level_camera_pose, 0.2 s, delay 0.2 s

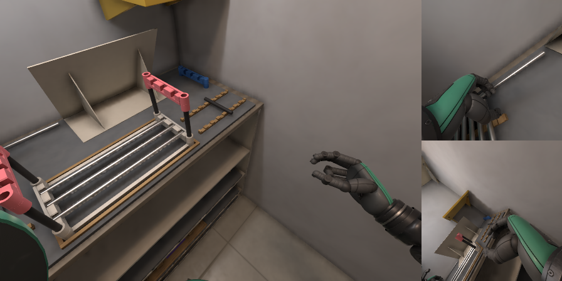R 238 357 251, -95 0 33, 33 0 95, 27, tips 15 26 124, 24 68 126, 6 68 126, -10 40 66, -21 40 59. L -684 447 383, 0 100 0, 73 0 -68, 34, tips 15 -22 124, 23 -71 125, 6 -71 125, -10 -40 66, -21 -40 59. Base. Head 14 43. Camera 501, -1 73 69, 100 2 0
R560589313405500533533500595027t500500500i500500500m500500500r500500500l500500500 L329612346500600500573500432034t500500500i500500500m500500500r500500500l500500500 B500500500 E500500

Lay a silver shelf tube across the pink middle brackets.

Rm501500500l499500499 L321613349500600500573500432025t500495500i500502500m500503499
